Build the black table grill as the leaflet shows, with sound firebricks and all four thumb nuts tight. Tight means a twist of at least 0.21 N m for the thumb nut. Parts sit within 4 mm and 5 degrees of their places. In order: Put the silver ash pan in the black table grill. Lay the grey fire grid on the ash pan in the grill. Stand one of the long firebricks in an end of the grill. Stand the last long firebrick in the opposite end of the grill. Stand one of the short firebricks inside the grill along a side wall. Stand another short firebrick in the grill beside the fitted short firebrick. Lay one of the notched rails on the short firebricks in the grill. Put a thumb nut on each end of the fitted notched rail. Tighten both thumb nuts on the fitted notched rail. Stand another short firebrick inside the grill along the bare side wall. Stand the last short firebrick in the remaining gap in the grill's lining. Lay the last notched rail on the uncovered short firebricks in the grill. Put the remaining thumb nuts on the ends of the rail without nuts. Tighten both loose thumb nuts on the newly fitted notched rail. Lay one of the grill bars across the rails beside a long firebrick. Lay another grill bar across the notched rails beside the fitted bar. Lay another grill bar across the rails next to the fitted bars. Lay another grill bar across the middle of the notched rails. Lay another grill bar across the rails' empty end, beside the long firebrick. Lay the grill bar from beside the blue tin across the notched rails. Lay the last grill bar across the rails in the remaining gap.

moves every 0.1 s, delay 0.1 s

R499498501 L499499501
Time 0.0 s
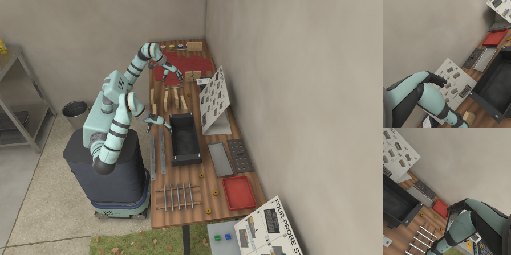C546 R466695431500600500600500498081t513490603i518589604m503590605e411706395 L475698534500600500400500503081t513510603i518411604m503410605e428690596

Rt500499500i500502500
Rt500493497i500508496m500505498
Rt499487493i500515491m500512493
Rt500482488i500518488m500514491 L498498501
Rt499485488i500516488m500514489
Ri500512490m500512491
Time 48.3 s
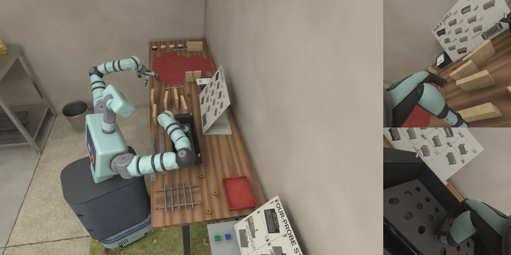C546 R491771490500600500599500514018t513517604i513559605m505538553e494725416 L434745593500600500412500453081t513510603i518411604m503410605e342723590

hold
hold
R500501500498500500500
R500505500496501500500
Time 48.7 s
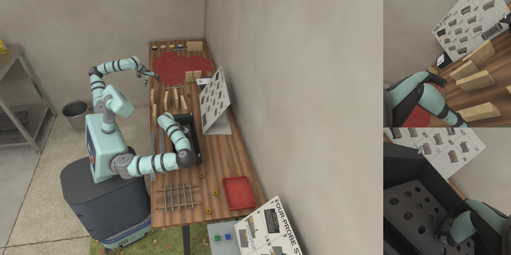C546 R491772490500600500599500514018t513517604i513559605m505538553e494726416 L433744593500600500412500453081t513510603i518411604m503410605e342723590

R499505499
R499501499
hold
hold
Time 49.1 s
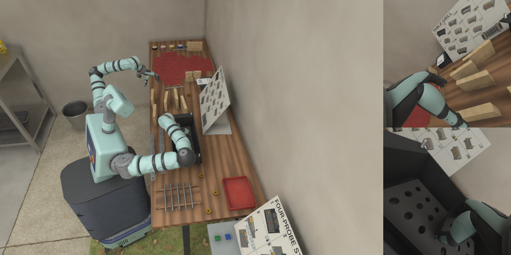C546 R491775490500600496599501513018t513517604i513559605m505538553e495727418 L433744593500600500412500453081t513510603i518411604m503410605e342723590

R499499499
hold
R499501498t505534488i505468486
Rt501512497i501488497
Rt500499500i500501500
Rt500499500i500501500
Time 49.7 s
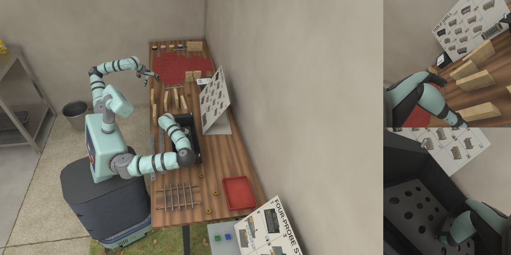C546 R491776490500600497599501513019t513517604i513560605m505538553e495727418 L433745593500600500412500453081t513510603i518411604m503410605e342723590

Rt500498500i500501500
Rt500498500i500501500
Rt500494500i500505500m500500501
Rt500492500i500510500m500499505
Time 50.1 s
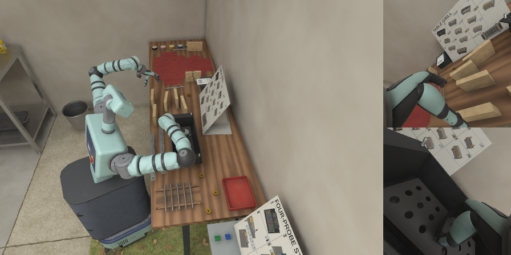C546 R491776490500600496599501513023t513514604i513562605m505538553e495728418 L433745593500600500412500453081t513510603i518411604m503410605e342723590

R499498499t500495500i500508500m500500505
Rt500499500i500503500m500500505
R499497499m500500505
R499489499
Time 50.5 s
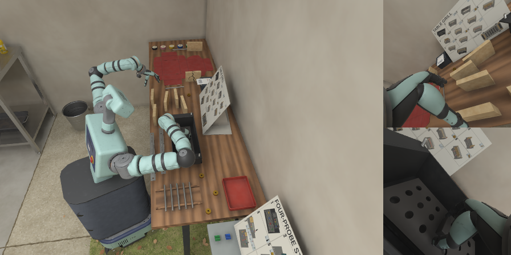C546 R491776490500600496599501513032t513509604i513570605m505537558e495727418 L433744593500600500412500453081t513510603i518411604m503410605e342723590

R499480499m500499503
R500473499
R500468499m500500501e495487498
R499466499e495487500
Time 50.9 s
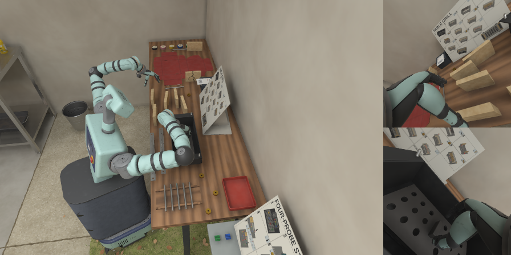C546 R491767490500600496599501513031t513509604i513569605m505536562e493723418 L433744593500600500412500453081t513510603i518411604m503410605e342723590

R499467499
R499472498
R500477498
R500486499
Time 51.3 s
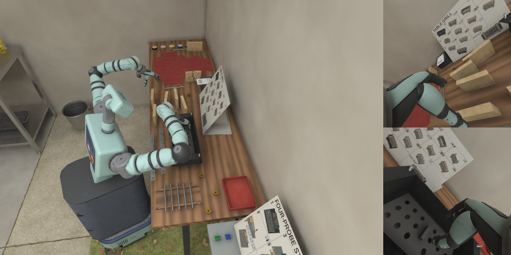C546 R491754490500600496599501513031t513509604i513569605m505537562e491716417 L433745593500600500412500453081t513510603i518411604m503410605e342723590

hold
hold
hold
R504497488 L500499503500495500500t500495501i500505501m500506500
R510495475 L502500508500489500500t500489501i500511501m500511500
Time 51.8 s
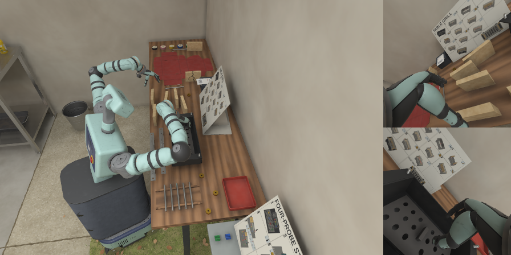C546 R491752490500600496599501513031t513509604i513569605m505537562e490714417 L433745593500600500412500453081t513510603i518411604m503410605e342723590

R516494464501500500500 L503501513500482500500i500512501m500512500
R521493457 L504502517501477500500t500488500i500512500m500512500
R522492455e493516454 L505503521501473500500t500489500i500511500m500512500
R521492455500499500500 L506504524501470500500t500488500i500511500m500512500
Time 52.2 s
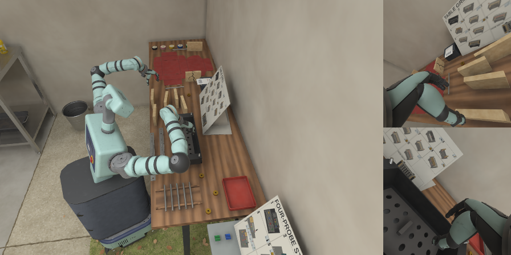C546 R498750476500600498599501513031t513509604i513569605m505537562e488717401 L435746599500600499427499432063t513499605i518424606m504423605e346722591

R521493456501499500500 L506504525501469500500t500494500i500503500m500502500
R521492455 L505504525501469500500t501480498i500512499m500506499
R521492455 L505504525501469500500t500497500i500503500m500503500
R520492456500500500500 L505504525501469500500t500490499i500508499m500506499
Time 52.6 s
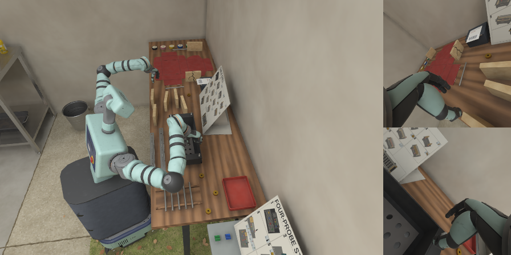C546 R508747456500600499599500515031t513509604i513569605m505537562e481723381 L437748611500600499465499406042t513487604i518433606m503431605e356722593

R518493461501500500500 L506504525501469500500t499505500i500497500m500501500e531494500
R515494467 L506504525501469500500
R509495481 L505504526502469500500
R502498494 L505505526501470500500
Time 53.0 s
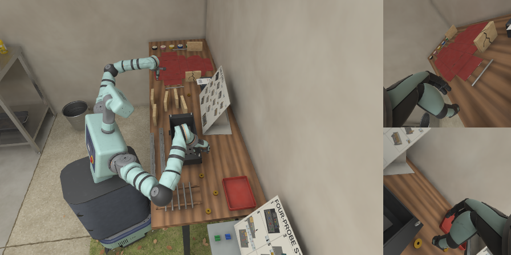C546 R516745439500600500599500515031t513509604i513569605m505537562e470723368 L440751622500600499512499401034t513483604i518437605m504436605e368720594

L505505525501471500500
L505504523501473500500
L504502519501478500500
L502501514501483500500e530497490
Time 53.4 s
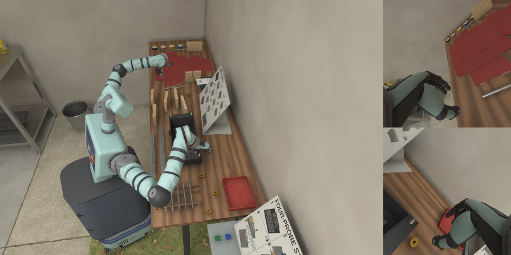C546 R517745438500600500599500515031t513509604i513569605m505537562e469723367 L443754633500600499553499415038t512486604i518435605m504435605e383719591

L500500507501490500500
hold
L499498500
R499498500
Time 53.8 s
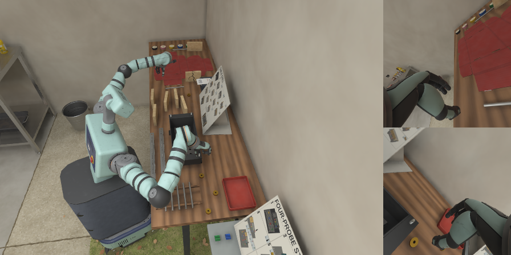C546 R517745438500600500599500514031t513509604i513569605m505537562e469724367 L444755637500600499566500425038t512486604i518435605m504435605e391718589

hold
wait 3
R499499500
hold
hold
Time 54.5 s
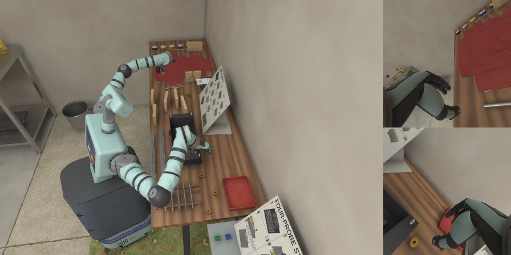C546 R517745438500600500599500514031t513509604i513569605m505537562e470724367 L444754637500600500566500425038t512486604i518435605m504435605e391718589

R499498500
hold
B500501500
B500504498
B500509496
B500514495
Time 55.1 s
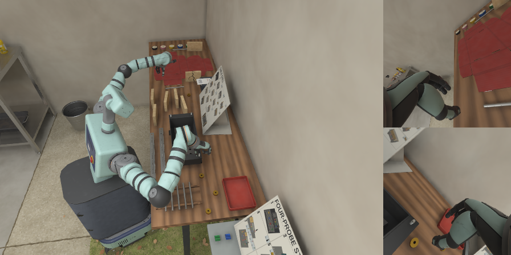C546 R517745438500600500599500514031t513509604i513569605m505537562e469724368 L444754638500600500566500425038t512486604i518435605m504435605e391718589

B500518494
B500522492
L498499500 B500527489
B501532488
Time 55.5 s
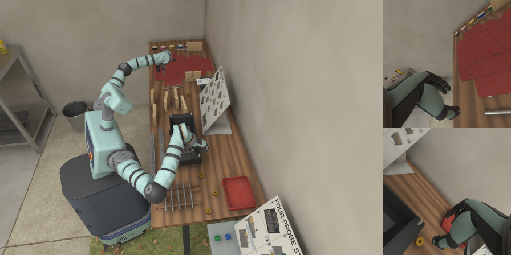C546 R513745442500600500599500512031t513509604i513569605m505537562e464724372 L444754643500600500564500424038t512486604i518435605m504435605e390718596

B501535487
B501539485
B501544483
B501548482
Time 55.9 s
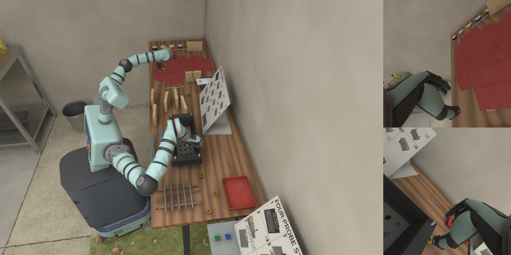C546 R505745450500600500600500508031t513509604i513569605m505537562e453724382 L445754653500600500561500421038t512486604i518435605m504435605e389718608

B501550481
R498498501 B501553480
B501557478
B501560477
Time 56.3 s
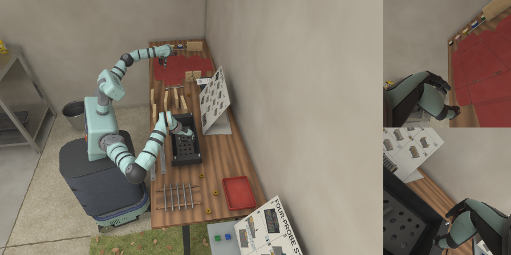C546 R495745462500600500600500502031t513509604i513569605m505537562e439724397 L446754669500600500556500417038t512486604i518435605m504435605e387718627

B502563476
B502565476
B502567475
B502569474
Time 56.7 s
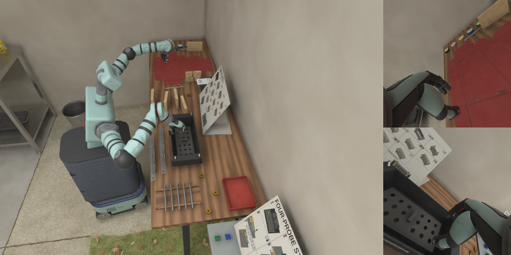C546 R483745477500600500600500495031t513509604i513569605m505537562e422724417 L449754687500600500550500414038t512486604i518435605m504435605e388718650

B502570473
B502571472
B502573472
B502574472
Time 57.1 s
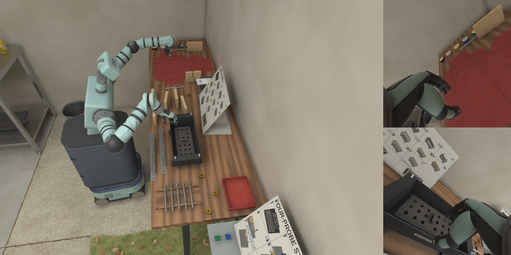C546 R470745496500600500599500487031t513509604i513569605m505537562e405724441 L455754708500600500543500410038t512486604i518435605m504435605e390718675

B502574472
B502574472
B502573472
B502573472
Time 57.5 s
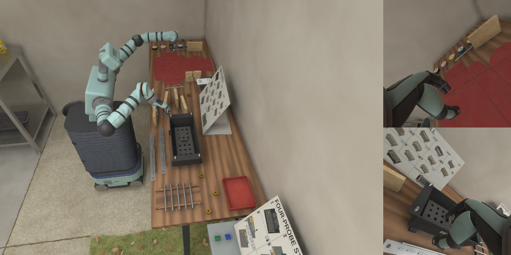C546 R459745517500600500598500478031t513509604i513569605m505537562e389724467 L462755729500600500535500406038t512486604i518435605m504435605e395718702

B502572473
B502571473
B502570473
B502569474
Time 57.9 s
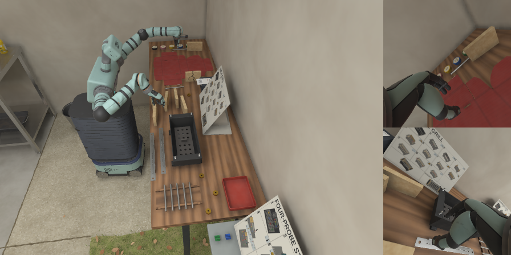C546 R450745537500600500595500470031t513509604i513569605m505537562e376724494 L471754749500600500527500404038t512486604i518435605m504435605e402718728

B502567475
B502564476
B501561477
B501559477
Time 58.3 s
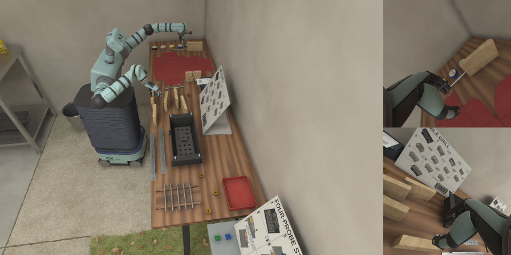C546 R443744558500600500593500462031t513509604i513569605m505537562e366724520 L481755767500600500519500402038t512486604i518435605m504435605e410718751

B501556478
B501554480
B501550481
B501546482
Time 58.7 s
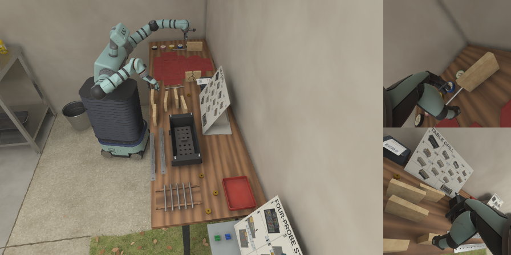C546 R438745575500600500590500456031t513509604i513569605m505537562e359724543 L490754781500600500512500401038t512486604i518435605m504435605e419718771

B501543484
B501539486
B501534487
B500530488
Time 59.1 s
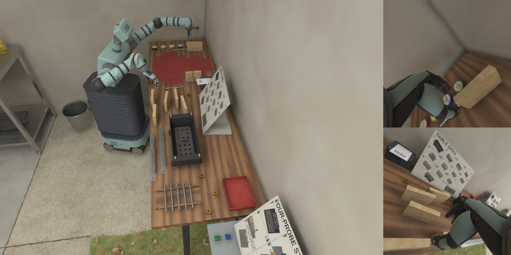C546 R436745589500600500588500452031t513509604i513569605m505537562e355724561 L498755792500600500507500400038t512486604i518435605m504435605e426718785

B500526490
B500522492
B500517493
B500512495
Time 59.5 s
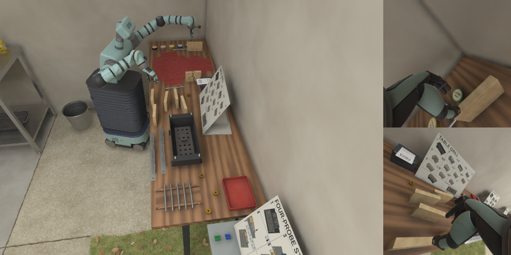C546 R434745597500600500586500449031t513509604i513569605m505537562e353724571 L503755798500600500504500400038t512486604i518435605m504435605e431718793

B501508497
hold
hold
hold
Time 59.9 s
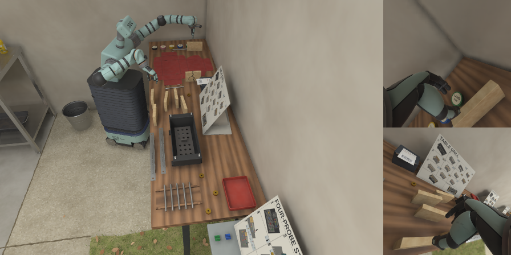C546 R434745600500600500585500448031t513509604i513569605m505537562e352724575 L505755800500600500503500400038t512486604i518435605m504435605e433718796

hold
hold
hold
hold
